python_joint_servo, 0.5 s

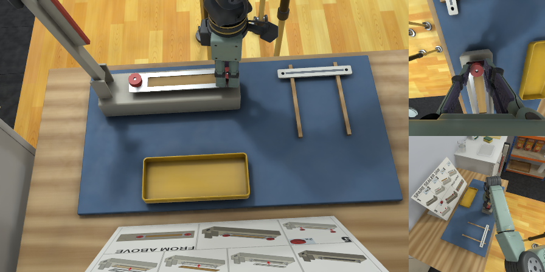R joints -33 113 82 101 66 93 -145, 673 -178 906, 0 0 -100, 97 -26 0, 30. Torso joints 555. Camera 1113 -260 1580, -42 2 -91, 16 98 -6
arm.servo_j([-0.573, 1.970, 1.431, 1.758, 1.149, 1.624, -2.537])
arm.gripper.move(0.030)
torso.move(0.555)

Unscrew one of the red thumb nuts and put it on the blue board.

arm.servo_j([-0.567, 1.935, 1.404, 1.761, 1.181, 1.657, -2.232])
arm.gripper.move(0.034)
